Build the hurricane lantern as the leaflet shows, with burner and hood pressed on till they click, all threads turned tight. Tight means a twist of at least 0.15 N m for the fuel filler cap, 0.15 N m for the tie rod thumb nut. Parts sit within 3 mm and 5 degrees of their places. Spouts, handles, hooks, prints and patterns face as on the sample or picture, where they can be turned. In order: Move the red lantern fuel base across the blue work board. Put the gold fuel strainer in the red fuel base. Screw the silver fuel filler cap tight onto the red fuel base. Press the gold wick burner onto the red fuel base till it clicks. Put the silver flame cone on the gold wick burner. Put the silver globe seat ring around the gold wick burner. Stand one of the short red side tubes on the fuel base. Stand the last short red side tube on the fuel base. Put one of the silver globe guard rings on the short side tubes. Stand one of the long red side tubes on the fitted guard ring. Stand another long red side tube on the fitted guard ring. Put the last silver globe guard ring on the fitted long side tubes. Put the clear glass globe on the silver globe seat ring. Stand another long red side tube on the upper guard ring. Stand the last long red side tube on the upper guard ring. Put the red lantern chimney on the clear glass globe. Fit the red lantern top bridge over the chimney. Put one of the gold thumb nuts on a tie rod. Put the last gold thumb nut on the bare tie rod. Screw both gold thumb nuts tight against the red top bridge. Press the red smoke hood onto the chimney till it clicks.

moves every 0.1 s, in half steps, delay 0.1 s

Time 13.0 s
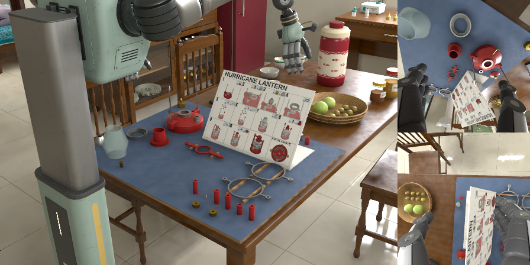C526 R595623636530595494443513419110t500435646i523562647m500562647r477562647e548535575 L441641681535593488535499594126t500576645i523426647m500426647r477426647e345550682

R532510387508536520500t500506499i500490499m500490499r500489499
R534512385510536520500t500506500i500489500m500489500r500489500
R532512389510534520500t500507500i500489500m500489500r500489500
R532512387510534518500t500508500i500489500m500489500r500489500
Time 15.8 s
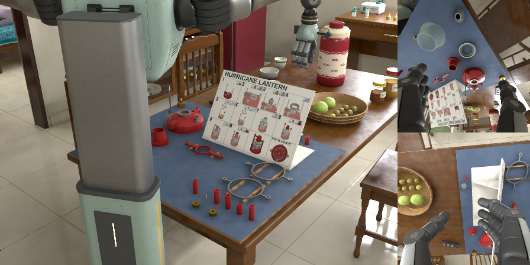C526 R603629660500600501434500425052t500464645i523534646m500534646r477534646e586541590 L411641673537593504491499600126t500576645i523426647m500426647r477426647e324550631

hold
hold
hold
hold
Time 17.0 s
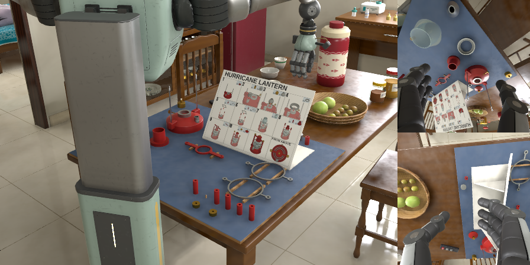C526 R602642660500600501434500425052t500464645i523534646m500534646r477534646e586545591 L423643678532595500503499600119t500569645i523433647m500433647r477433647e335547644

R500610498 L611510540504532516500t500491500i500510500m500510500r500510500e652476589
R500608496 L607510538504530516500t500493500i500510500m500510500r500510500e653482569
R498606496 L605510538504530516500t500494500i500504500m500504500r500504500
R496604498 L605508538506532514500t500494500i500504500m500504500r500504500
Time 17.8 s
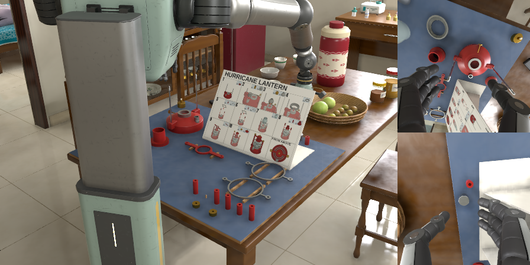C526 R603689660500600500434500425052t500464645i523534646m500534646r477534646e578573602 L470648696506600497549500587088t500554646i523448647m500448647r477448647e402542668

R496536496 L560506521508518508500t500499499
R496516498 L534512513506512504500t500481500i500510500m500510500r500510500
R494502498 L516518506t500499500i500501500m500501500r500501500
L504512502502502500500t500497500i500501500m500501500r500501500
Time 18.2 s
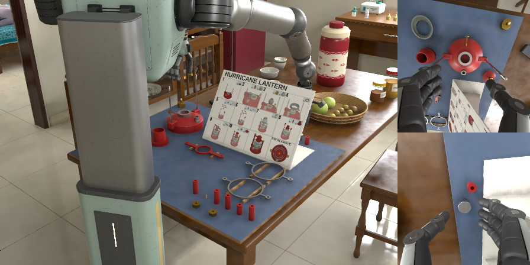C526 R603697661500600501434500425052t500464645i523534646m500534646r477534646e573580605 L483650701500600501560499580077t500548646i523453647m500453647r477453647e423545664

Lt500506500i500496500m500496500r500496500
hold
hold
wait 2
R494496498
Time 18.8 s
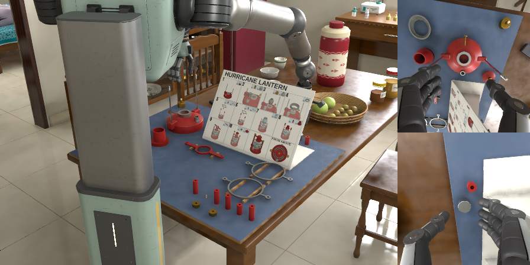C526 R603697661500600501434501425052t500464645i523534646m500534646r477534646e573580605 L483651701500600501560499580084t500552646i523450647m500450647r477450647e425547664

R492494498 L494498498
hold
hold
hold
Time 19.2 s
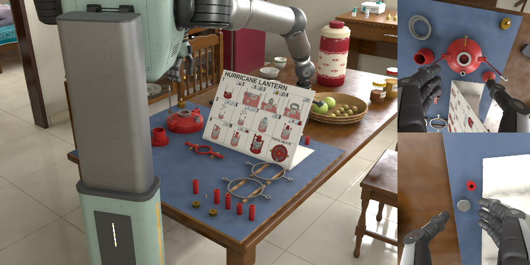C526 R602696661500600501434501425052t500464645i523534646m500534646r477534646e574580605 L483651701500600501560499580084t500552646i523450647m500450647r477450647e424547664

R498514496
R496530496
R496536496
R496536498500502498500
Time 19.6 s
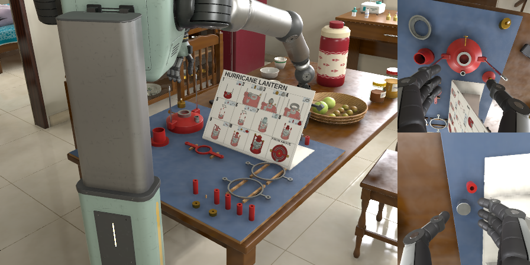C526 R603701660500600501434500425052t500464645i523534646m500534646r477534646e571583606 L483651701500600501560499580084t500552646i523450647m500450647r477450647e424547664

R496528498
R496520496
R498508496
hold
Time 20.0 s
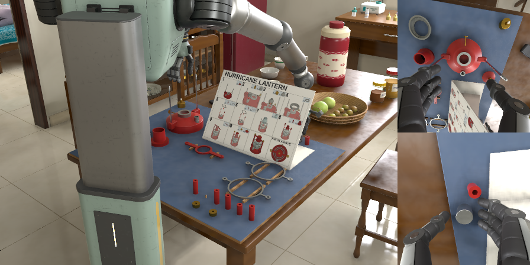C526 R603708661500600501433501426052t500464645i523534646m500534646r477534646e564591609 L483651701500600501560499580084t500552646i523450647m500450647r477450647e424547664

hold
hold
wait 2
R494494494
hold
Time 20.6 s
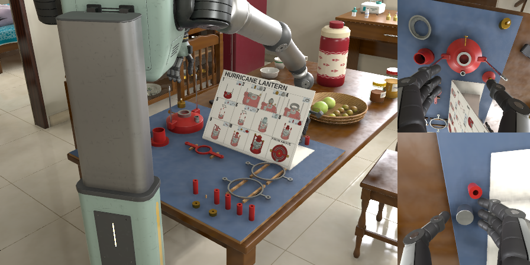C526 R603708661500600501433501426052t500464645i523534646m500534646r477534646e563592609 L483651701500600501560499580084t500552646i523450647m500450647r477450647e424547664

hold
hold
Rt500504500i500497500m500497500r500497500
Rt500507500i500493500m500493500r500493500
Rt500510500i500490500m500490500r500490500
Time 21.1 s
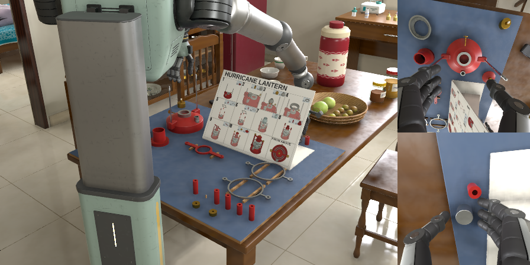C526 R603708661500600501433501426049t500466645i523533646m500533646r477533646e564591609 L483651701500600501560499580084t500552646i523450647m500450647r477450647e424547664

Rt500511500i500489500m500489500r500489500
Rt500504499i500499500m500499500r500499500
Rt500508497i500497499m500497499r500497499
Rt500503500i500498500m500498500r500498500
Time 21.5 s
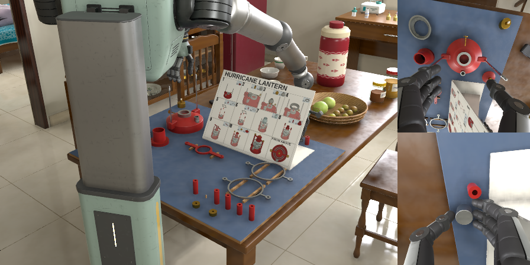C526 R603708661500600501433501426032t500475645i523524646m500525646r477524646e564591609 L483651701500600501560499580084t500552646i523450647m500450647r477450647e424547664

Rt500502500i500499500m500499500r500499500
Rt500505499i500498500m500497500r500498500
Rt500511497i500495499m500495499r500495499
Rt500512496m500494498
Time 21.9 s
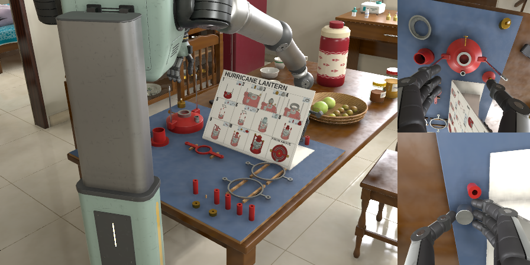C526 R603708661500600501433501426027t500479644i523522646m500524646r477522646e564591609 L483651701500600501560499580084t500552646i523450647m500450647r477450647e424547664

Rt500511497i500494499m500491498r500494499
Ri500495499m500488497r500495499
Rt500507498
Rt500505499i500499500m500490498r500499500
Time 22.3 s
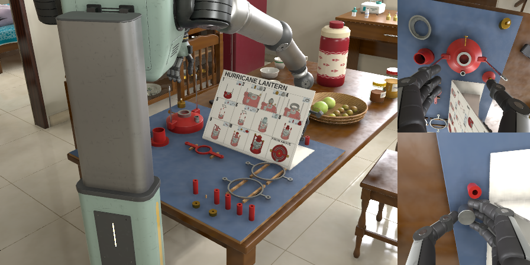C526 R603708661500600501433501426025t500483643i523516645m500525647r477516645e564591609 L483651701500600501560499580084t500552646i523450647m500450647r477450647e424547664

Rt500503499i500501500m500491498r500501500
Rt500501500i500503501m500492499r500503501
R494496494i500503501m500493499r500503501
Rt500501500i500503501m500494499r500503501
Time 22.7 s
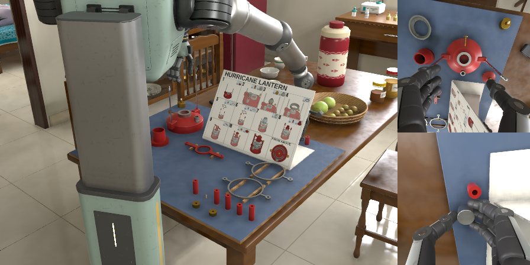C526 R603708661500600501433501426026t500481644i523517645m500524647r477517645e564591609 L483651701500600501560499580084t500552646i523450647m500450647r477450647e424547664

R496496494t500501500m500495499
Rt500501500i500502501r500502501
Rm500496499
R496494496t500500499 L496502498
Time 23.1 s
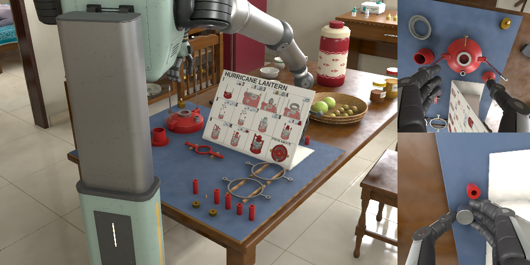C526 R603708660500600501433501426027t500479645i523519647m500524647r477519647e565591609 L483651701500600501560499580084t500552646i523450647m500450647r477450647e424547664

R496474496i500501500r500501500 L496520498
R496446496t500501500 L496542500
R498416496t500502500 L498562498500500498500
R496396496t500506499i500498499m500495499r500498499 L498574498
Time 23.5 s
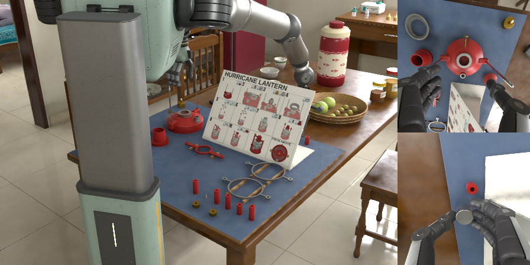C526 R602700660501600501433501426027t500478645i523520647m500523647r477520647e570585606 L483658702500600501560499580084t500552646i523450647m500450647r477450647e426550664

R496386496t500507498e542420479 L496580498
R496384496e530424483 L496580498e522580486
R496382498t500503499 L498580498e526588481
R496382498t500502500i500500501m500495499r500500501 L496578498500500500500e531584471
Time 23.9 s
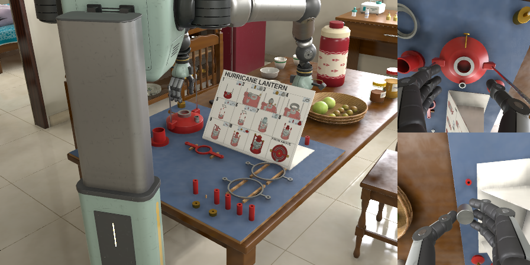C526 R602672660501600501433501426026t500480645i523519646m500524647r477518646e583562597 L483679702501600501560499580084t500552646i523450647m500450647r477450647e430569661

R496382498t500501500i500501501r500501501 L498572496e535578465
R496382496 L498560496
R494384496m500496499 L496544496
R488388496500500502500t500501499i500501500r500501500 L496528496
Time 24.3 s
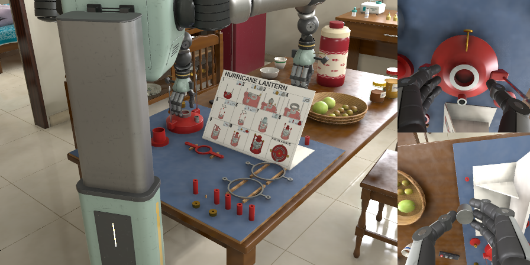C526 R602649660501600501433502426027t500479645i523519647m500523647r477519647e586552592 L483692702501600501561499580084t500552646i523450647m500450647r477450647e435580656

R466400485502498506500 L496514498
R440416475506496508500e513454456
R419452460508496510500e519472442
R401480454510496514500e521500440
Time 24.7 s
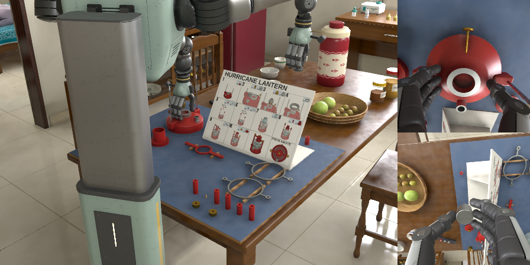C526 R590629655495600506435501424027t500478645i523520647m500523647r477520647e590541579 L483695702501600501561499580085t500552646i523450647m500450647r477450647e438584653

R395498452512496516500t500504499i500499499m500496499r500499499e521518438
R393508454512496516500m500495499e519522440
R395522454512494516500t500505499
R399536458512494516500i500499500r500499500
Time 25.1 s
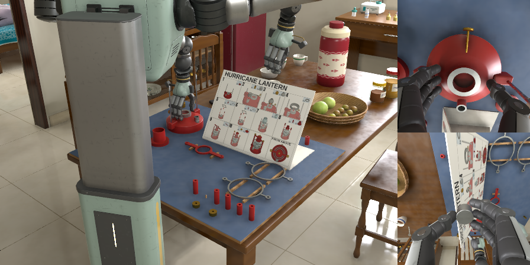C526 R568631646484598515438502422027t500479645i523519646m500523647r477519646e595545565 L483695702501600501561499580085t500552646i523450647m500450647r477450647e438584653

R403552458510496516500
R413560460508496514500t500503499
R425560466508496512500t500502499
R437552471508498510500i500501501m500495499r500501501
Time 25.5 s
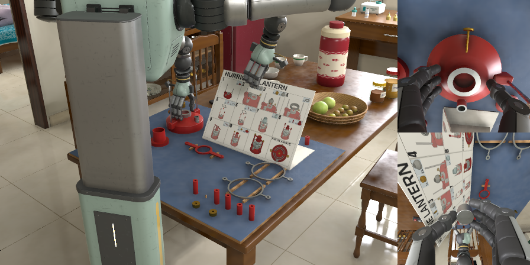C526 R550642639475595520440501420026t500480645i523518646m500524647r477518646e596551560 L483695702501600501561499580085t500552646i523450647m500450647r477450647e438584653

R454536479506498508500t500501500m500496499
R466526485504498506500i500501500r500501500
R482512492
Ri500501500r500501500
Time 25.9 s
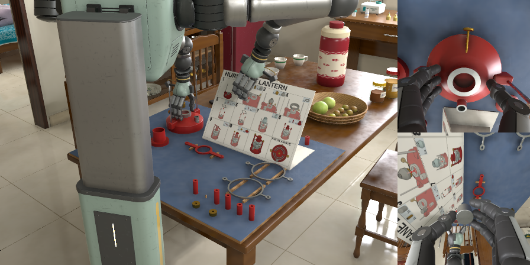C526 R542650635470593523441500420027t500479645i523519646m500523647r477519646e596555558 L483695702501600501561499580085t500552646i523450647m500450647r477450647e438584653

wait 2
Rt500501500
hold
R500500502m500497499
L494496494
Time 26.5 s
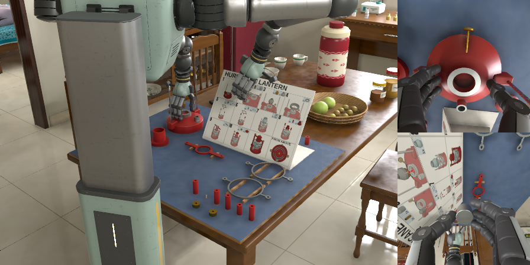C526 R542650635470593523441501420027t500478645i523520647m500523647r477520647e596555558 L483695702501600501561499580085t500552646i523450647m500450647r477450647e438585653

hold
hold
L496498498
Lt500499500
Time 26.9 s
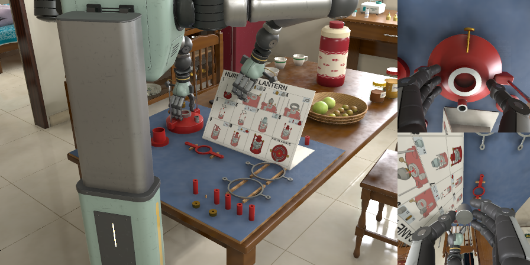C526 R542650636470593523441501419027t500478645i523520647m500523647r477520647e596555558 L483695702501600501561499580085t500552646i523450647m500450647r477450647e437584653

Lt500495500i500503500m500503500r500503500
R498498500 Lt500492500i500507500m500507500r500507500
Lt500489500i500510500m500510500r500510500
Li500511500m500511500r500511500
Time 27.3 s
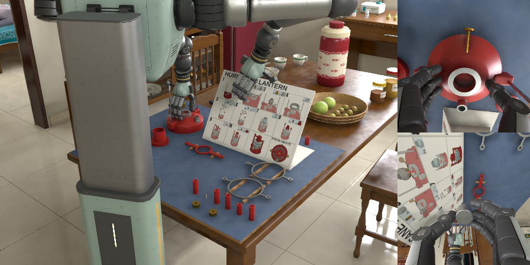C526 R542650636470593523441501420027t500478645i523520647m500523647r477520647e596555558 L483695702501600501561499580078t500549646i523453647m500453647r477453647e438584653

Lt500493500i500511500m500511500r500511500
Lt500494500i500511500m500511500r500510500
Lt500492499i500505499m500512499r500505499
Lt500499499i500506499r500505499
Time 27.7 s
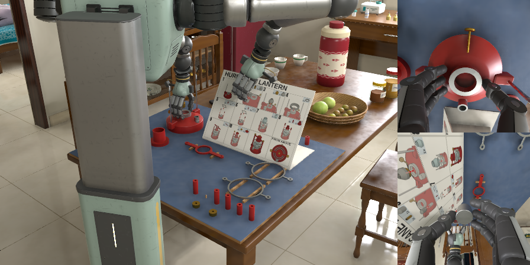C526 R542650636470593523441501419027t500478645i523520647m500523647r477520647e596555558 L483694702500600501560499580066t500542646i523462647m500459647r477463647e437584653

Lt500502499i500505499m500504499r500505499
Lt500489498i500505499m500506499r500505499
Lt500472493i500512498m500514498r500512498
Lt500458485i500519495m500523495r500519495
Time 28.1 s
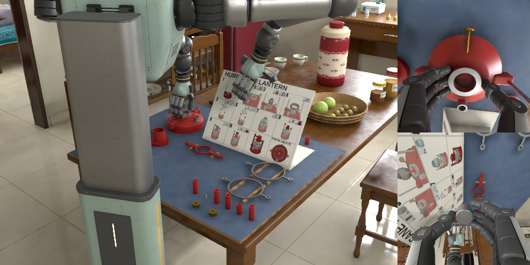C526 R542650636470593523441500419027t500478645i523520647m500523647r477520647e596555558 L483695702500600501561499580058t500540645i523468646m500465646r477469646e438584653

Lt500460485i500517496m500526494r500517496
Lt500463486i500518495m500528493r500515496
Lt500468489i500515496m500526494r500512497
Lt500472491i500513497m500523495r500509498
Lt500475493i500511498m500521496r500507499
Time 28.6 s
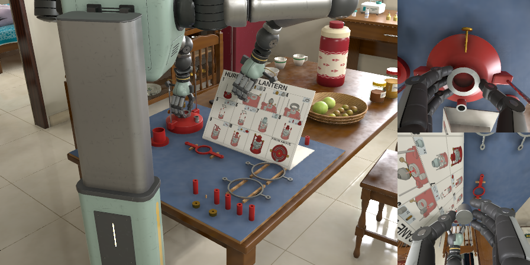C526 R542650636470593523441501420027t500478645i523520647m500523647r477520647e596555558 L483695702500600501561499580053t500535644i523472645m500464646r477475645e438584653

L496490496t500478494i500509498m500520496r500506499
L496480496t500479495m500519497r500506499
L498472500t500480496r500506499
L496472500t500481496i500509499
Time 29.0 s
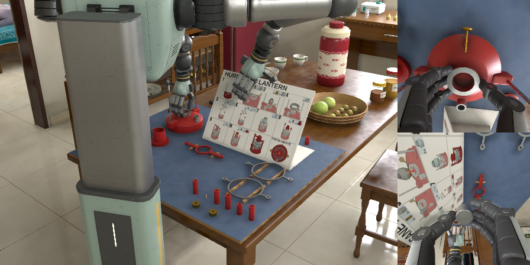C526 R542650636470593523441500419027t500478645i523520647m500523647r477520647e596555558 L483693702501600501560499580054t500535644i523472646m500464647r477474646e436583654

L496476496r500505499
L496486496t500481496i500508499m500518497
Lt500482496i500507498m500517497r500504499
hold
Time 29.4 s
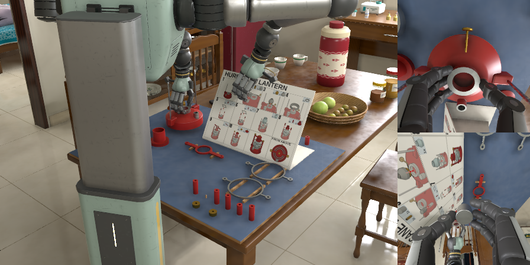C526 R542650636470593523441501419027t500478645i523520647m500523647r477520647e596555558 L483690702501600501560499580054t500536645i523472646m500464647r477475646e434579657

Lt500483496
hold
L496490492500504500500
L494470480500514500500
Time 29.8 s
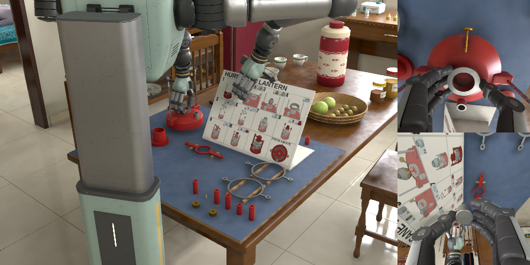C526 R542650636470593523441500420027t500478645i523520647m500523647r477520647e596555558 L483690702501600501561499579054t500536645i523472646m500464647r477475646e434579657

L493448466500528500500
L491430448500544500500
L489424430500556500500
L490440418498566500500
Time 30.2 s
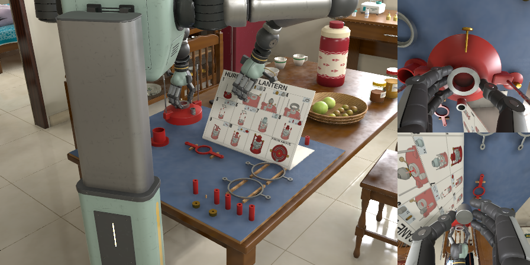C526 R542650636470593523441500419027t500478645i523520647m500523647r477520647e596555558 L482679693500600501579499561054t500536645i523472646m500464647r477475646e426569663

L490462410498574502500
L490480412498574502500
L492486418498570500500
L489486426500562500500
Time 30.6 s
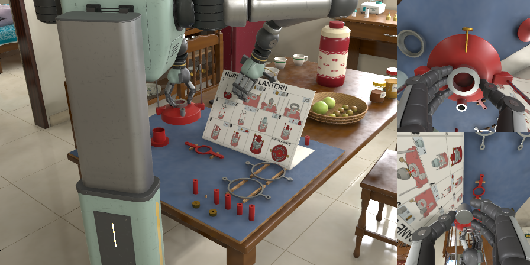C526 R542650636470593523441501420027t500478645i523520647m500523647r477520647e596555558 L480672674500600501599500511054t500536645i523472646m500464647r477475646e420557666

L491484438500550500500e514468494
L493486454500538502500e516476494
L495488468498526502500e510488496
hold
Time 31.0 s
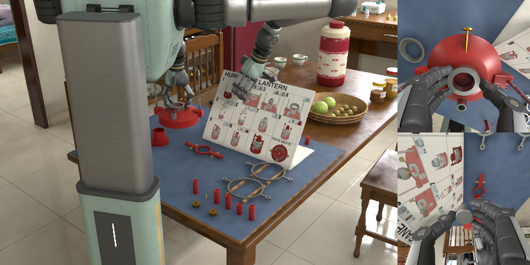C526 R542650636470593523441501419027t500478645i523520647m500523647r477520647e596555558 L478670661499600501597502474054t500536645i523472646m500464647r477475646e422550665

L498496496
hold
hold
hold
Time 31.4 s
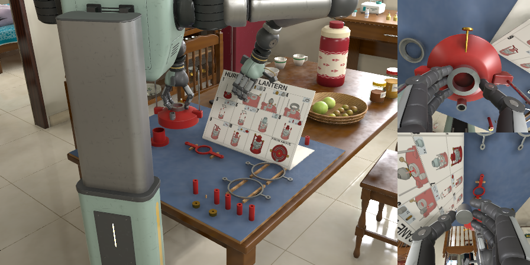C526 R542650636470593523441500419027t500478645i523520647m500523647r477520647e596555558 L478670661499600501596501473054t500536645i523472646m500464647r477475646e422550665

hold
L500496498
L500496500
hold
hold
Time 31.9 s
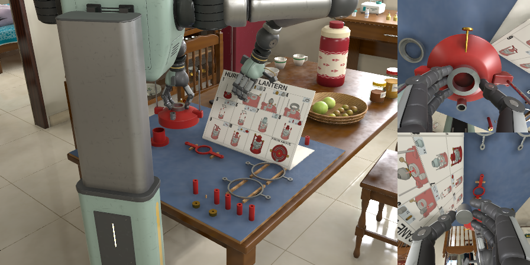C526 R542650636470593523441501420027t500478645i523520647m500523647r477520647e596555558 L479670661499600500596501473054t500536645i523472646m500464647r477475646e422550665

hold
B496501495
B487503483
B476506467
B466510453
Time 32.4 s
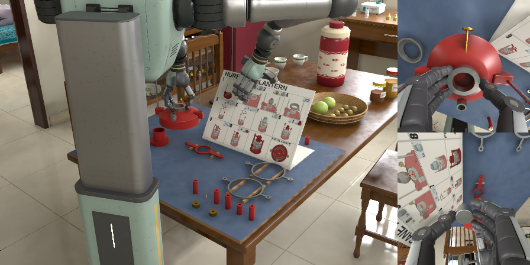C526 R543650630471593523438500422027t500478645i523520647m500523647r477520647e594555546 L481670658499600500595501470054t500536645i523472646m500464647r477475646e425550661

B458513442
B452514435
B450515431
B450515431
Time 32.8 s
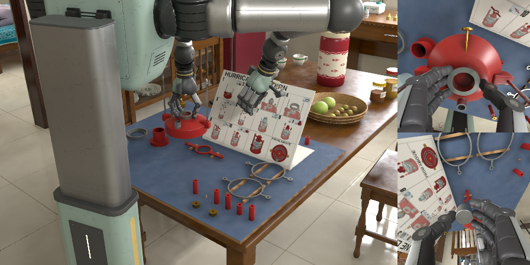C526 R545650599475593528427501432027t500478645i523520647m500523647r477520647e584555512 L488669636499600501590501455054t500536645i523472646m500464647r477475646e433550651

B454514436
B460512444
B468510453
B477507466
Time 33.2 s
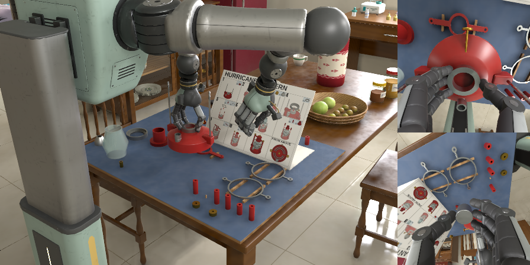C526 R540650558482593533414501450027t500478645i523520647m500523647r477520647e557555463 L492669606499600501578501437054t500536645i523472646m500464647r477475646e442550631

B488503483
hold
hold
hold
